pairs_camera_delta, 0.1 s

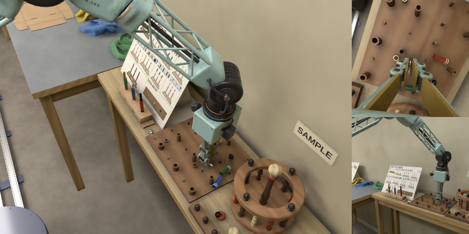R 105 137 1054, -6 66 75, 73 -49 48, 9. Camera 869, 0 -71 -71

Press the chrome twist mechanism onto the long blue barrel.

grip=-9
